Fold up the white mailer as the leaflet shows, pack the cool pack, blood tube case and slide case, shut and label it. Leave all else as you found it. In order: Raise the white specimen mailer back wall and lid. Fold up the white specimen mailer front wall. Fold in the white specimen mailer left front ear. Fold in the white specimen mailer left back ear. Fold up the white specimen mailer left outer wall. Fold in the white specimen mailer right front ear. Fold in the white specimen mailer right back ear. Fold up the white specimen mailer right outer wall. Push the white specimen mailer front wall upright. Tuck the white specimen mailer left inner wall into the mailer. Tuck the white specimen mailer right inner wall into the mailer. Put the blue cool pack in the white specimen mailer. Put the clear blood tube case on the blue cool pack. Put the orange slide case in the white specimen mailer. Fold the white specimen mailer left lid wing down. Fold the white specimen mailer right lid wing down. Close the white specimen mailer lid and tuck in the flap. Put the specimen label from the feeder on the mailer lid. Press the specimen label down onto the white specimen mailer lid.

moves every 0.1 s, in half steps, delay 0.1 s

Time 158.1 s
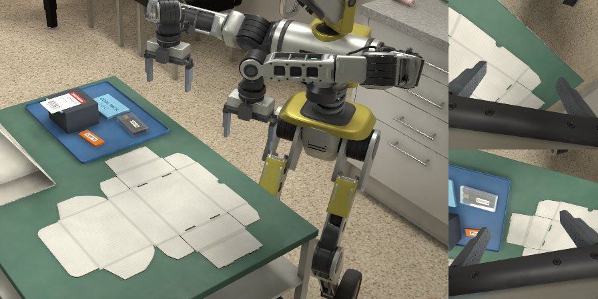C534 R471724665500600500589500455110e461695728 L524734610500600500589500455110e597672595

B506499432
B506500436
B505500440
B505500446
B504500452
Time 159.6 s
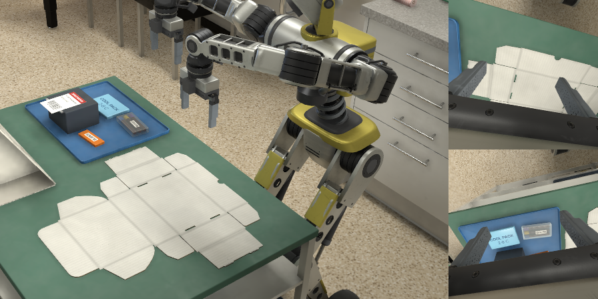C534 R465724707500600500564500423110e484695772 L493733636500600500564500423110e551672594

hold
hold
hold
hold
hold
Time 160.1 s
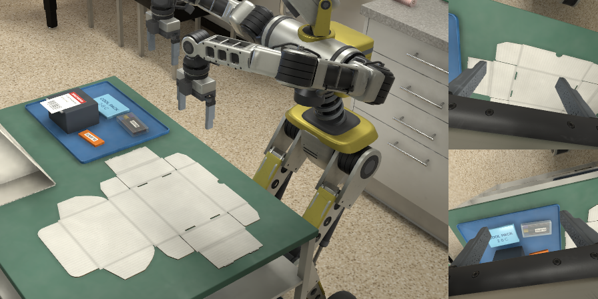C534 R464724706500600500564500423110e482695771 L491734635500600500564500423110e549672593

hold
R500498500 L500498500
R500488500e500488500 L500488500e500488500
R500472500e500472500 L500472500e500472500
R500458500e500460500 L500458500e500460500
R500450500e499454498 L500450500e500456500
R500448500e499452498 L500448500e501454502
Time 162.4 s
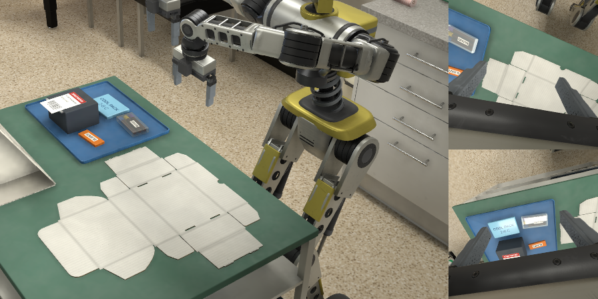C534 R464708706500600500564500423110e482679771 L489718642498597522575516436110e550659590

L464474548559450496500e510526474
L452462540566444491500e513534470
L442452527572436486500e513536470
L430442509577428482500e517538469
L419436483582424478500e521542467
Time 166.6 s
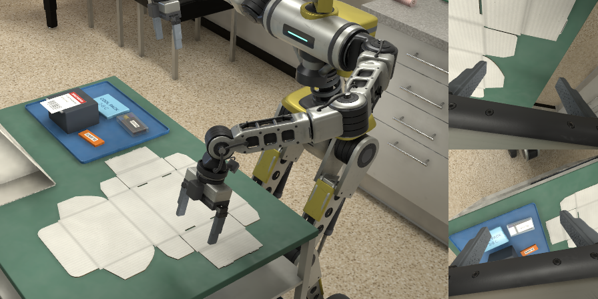C534 R470708695515598488550482415110e480675768 L495748539479596483563500422110e577684563

R547486423487540455500
R550476415489546448500
R552468408492554440500
R547460401497558434500
R540454396502562425500
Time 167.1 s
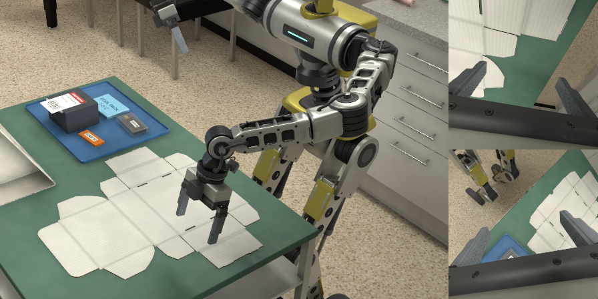C534 R483703674546582465499461408110e476670761 L495748539479596483563500422110e577684563

R528448390508568418500
R514446385516570410500e480486459
R496448384523572403500e479486452
R477456381529574396500e479494452
R457468379533574390500e478502449
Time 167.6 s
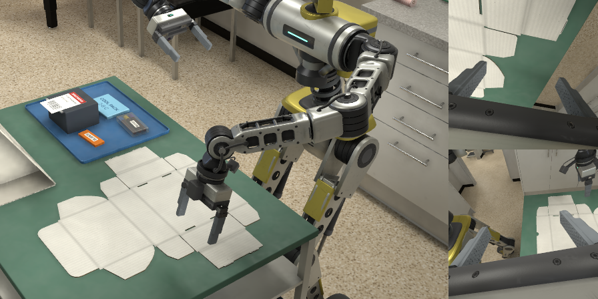C534 R489689644564542436428504431110e470666749 L495748539479596483563500422110e577684563

R433482381538576386500e479500442
R409498385539578383500e482502443
R389514395537580384500e484506442
R373526409533582390500e487504445
R366536427529584396500e490502448
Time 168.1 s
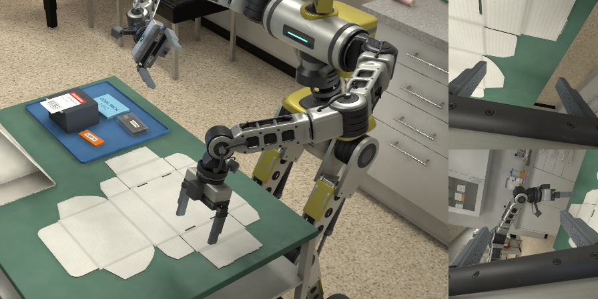C534 R469686612533513406458591498110e464666733 L495748539479596483563500422110e577684563

R367550449525584402500
R378562470523582407500
R394572487520582411500
R413578501520580415500
R432582514518578420500e501502452
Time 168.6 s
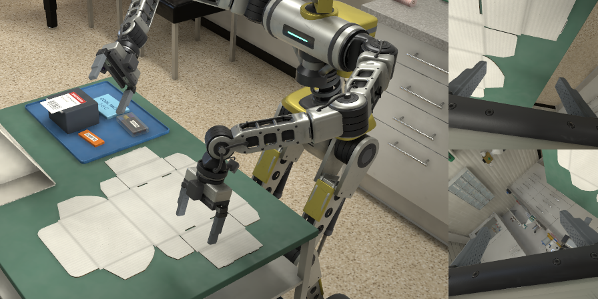C534 R436701600477532408555582515110e462666719 L495748539479596483563500422110e577684563

R454580524518574427500e502502455
R471576530517572434500e504504459
R490568533516566441500e505500456
R504560533516562447500e507498462
R512550534516556452500e506500465
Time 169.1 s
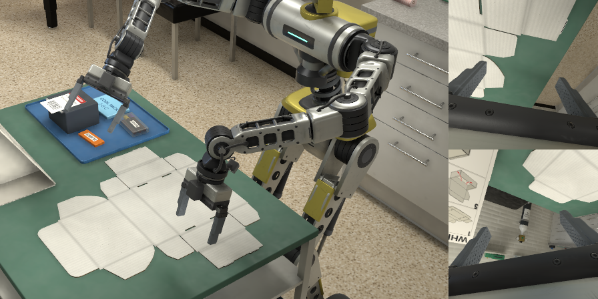C534 R425722606458569441591529470110e463667707 L495749539479596483563500422110e577684563

R522544532517550458500e506502469
R525534528515544465500e507498471
R528528525513538470500
R527522521513532475500
R522516516511526480500
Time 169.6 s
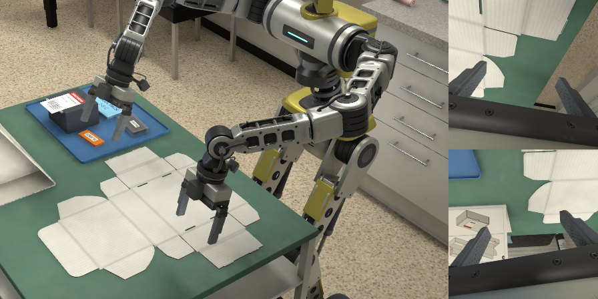C534 R431733614468590469574504433110e465667699 L495748539479596483563500422110e577684563

R520510511509518485500
R515508509506512489500
R509504505504508494500
hold
hold
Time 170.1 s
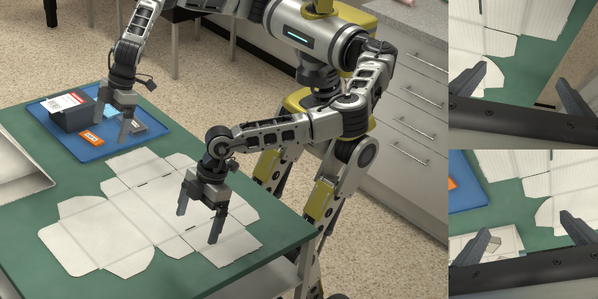C534 R435736617476595481562500422110e466668696 L495748539479596483563500422110e577684563

R498504501500498500479 L500502500500500500479
R496522502 L500512500
R493542503500500500463 L500524500500500500460
R491564504 L500536500500500500466
R490578502501500497461e499538487 L500544500500500500460
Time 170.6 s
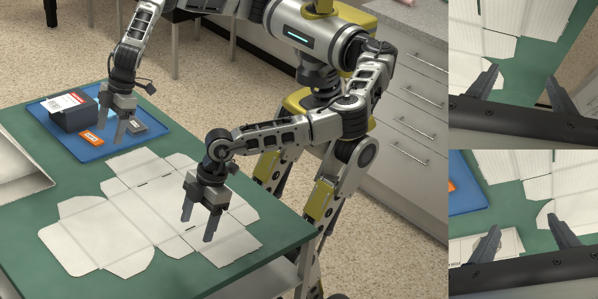C534 R435740618476595481562500422059e465670696 L495751539479596483563500422065e577686564

R491584504e500540485 L500548500498502501466
R489580505502500499474e502542488 L500546500498502501474
R491568504e502540490 L498538501
R494552502e502534488 L500530500
R496528502499498498500e501516493 L502518499
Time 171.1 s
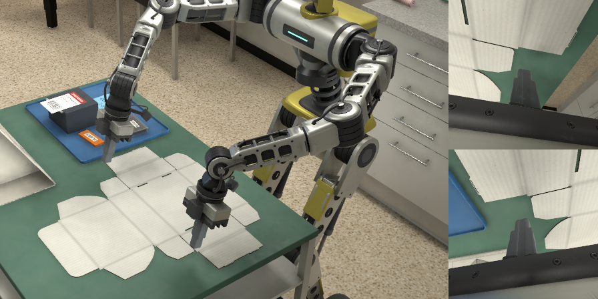C534 R432761619478596482562500422000e465682692 L495763539478596483562500421000e575691565

Re499506498
R500498500500500500500
hold
R500502500 L500502500
R500520500 L500520500
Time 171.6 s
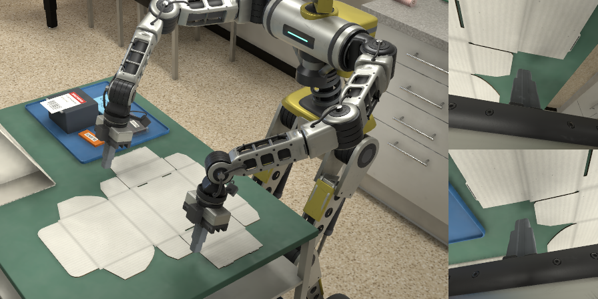C534 R431765619478596482563500422000e465684691 L495765539478596482562500421000e575692565

R500538500 L500536500
R502536499 L499536503
R505524502 L502524506
R515512500 L510512513e507496495
R527508501 L522506521
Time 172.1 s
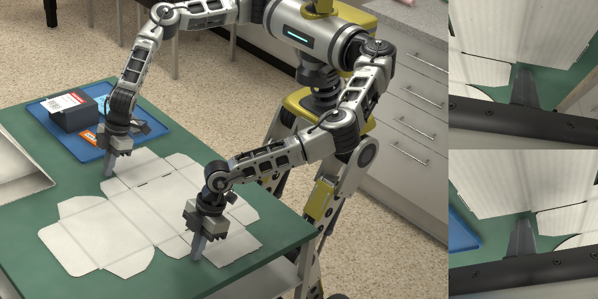C534 R432771619478596482563500422000e466688690 L495772540478596482562500421000e574696566

R543508508 L535506526
R553508516e492478512 L545506528
R553510523 L551506526
R551510526 L551506526502498499500
R553510527e490502528 L552506525
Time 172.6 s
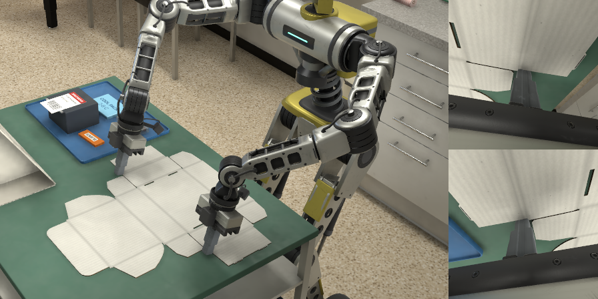C534 R441771621477596481563500422000e465684693 L504772545477596482562500421000e583693562

R556510528503498497500 L552506525
R554510529 L552506525
R554510529 L551506526
R554510529 L551506526501498497500
R551510528 L550506524
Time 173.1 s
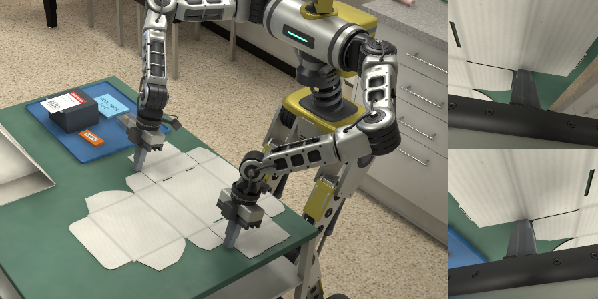C534 R453771627477596481563500423000e463682699 L516772552477596482563500422000e595691559

R545510524 L544506520e533490496
R532508519503498497500 L534506514
R506504513 L510500498
R476496504e500490504 L489492481
R464476487 L470476467
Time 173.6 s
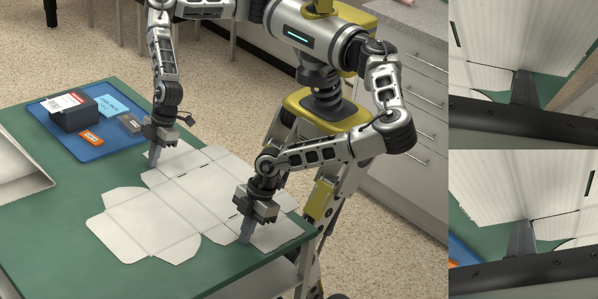C534 R461771631478596481564500423000e462681702 L524772555478596482563500422000e602690558

R472460464498500501500 L456462464498500501500
R483470431497500503500 L437472455495500504500
R487490405498500505500 L418490446494500507500
R490502391496500506500 L407500442496500506500e423512518
R489500389 L412500447494500507500e416510523
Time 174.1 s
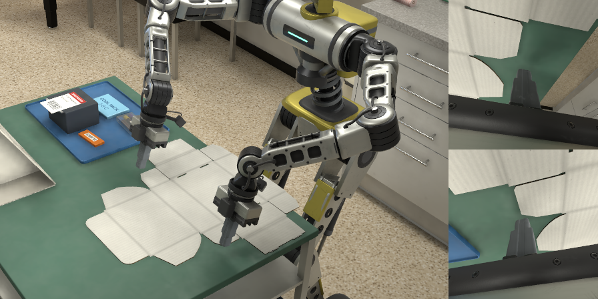C534 R454766618477595481564500423000e465680693 L510766544476595480563500423000e591689559

R492498390495500504500 L431500462494500507500e435516522
R491502395494500507500 L456506480e460516517
R494516422 L479508492
R495528454497500503500
R497532482
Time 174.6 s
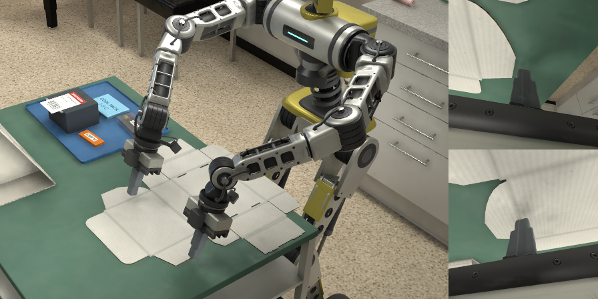C534 R452767591473594478564500423000e478690670 L494767536472594478563500423000e576693564

R498526494
R497514499
R498516501
hold
hold
